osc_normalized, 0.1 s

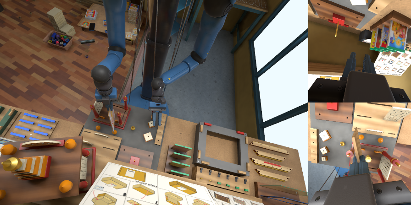R 460 -144 1063, 21 12 -97, 32 -94 -4, 4. L 451 118 986, 84 22 -50, -26 97 0, 21. Base. Camera 764 65 1822, -47 1 -89, -22 97 13

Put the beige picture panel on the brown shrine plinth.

[-0.041, -0.022, -0.002, 0.008, 0.003, -0.119, 1.00, 0.000, 0.000, 0.000, 0.000, 0.000, 0.000, 0.57, 0.000, 0.000, 0.000]
